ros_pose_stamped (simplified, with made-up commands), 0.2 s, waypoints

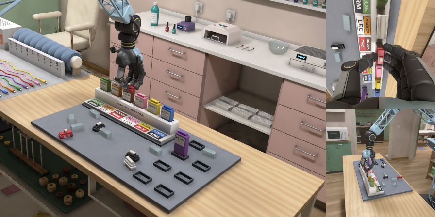R 789 344 1008, 8 6 -99, 91 39 10, 14, tips 0 -20 175, 30 14 177, 0 18 178, -30 17 178. Camera 172 -1129 1692, 43 79 -44, 89 -44 8
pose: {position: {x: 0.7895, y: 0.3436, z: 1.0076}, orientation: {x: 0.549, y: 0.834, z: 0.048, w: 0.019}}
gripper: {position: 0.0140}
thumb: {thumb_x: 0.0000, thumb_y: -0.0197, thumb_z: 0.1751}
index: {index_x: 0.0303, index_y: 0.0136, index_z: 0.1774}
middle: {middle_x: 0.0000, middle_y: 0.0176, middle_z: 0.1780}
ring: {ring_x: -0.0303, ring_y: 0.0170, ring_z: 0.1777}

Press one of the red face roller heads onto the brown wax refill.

pose: {position: {x: 0.7884, y: 0.3429, z: 0.9915}, orientation: {x: 0.549, y: 0.834, z: 0.054, w: 0.021}}
gripper: {position: 0.0000}
thumb: {thumb_x: 0.0000, thumb_y: -0.0153, thumb_z: 0.1742}
index: {index_x: 0.0303, index_y: 0.0129, index_z: 0.1776}
middle: {middle_x: 0.0000, middle_y: 0.0150, middle_z: 0.1773}
ring: {ring_x: -0.0303, ring_y: 0.0165, ring_z: 0.1775}
